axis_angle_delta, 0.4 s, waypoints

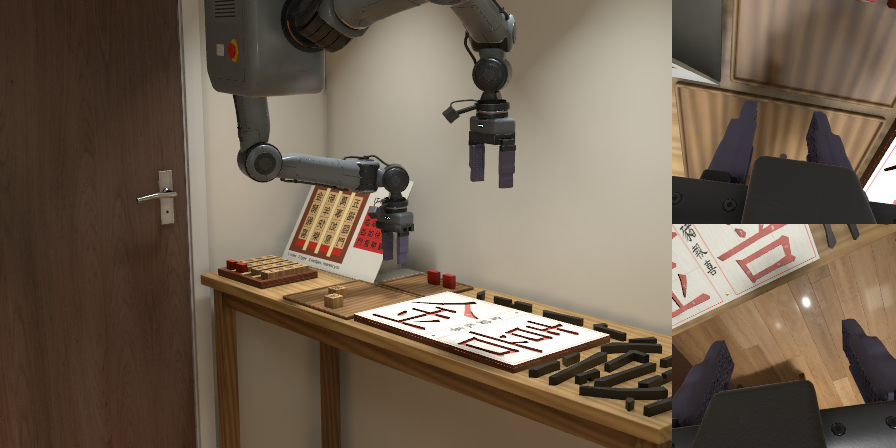R 325 -399 382, 0 0 -100, 0 -100 0, 94. L 420 206 89, 0 0 -100, 25 -97 0, 44. Base. Camera -797 -2146 692, 40 90 -19, 91 -41 -2

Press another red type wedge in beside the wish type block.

right position: 0.0 0.0 0.0; rotation: 0.95 0.30 0.02 0.1
left position: 10.0 -1.1 -1.1; rotation: -0.57 -0.82 -0.07 0.3
base: 0.0 0.0 0.0
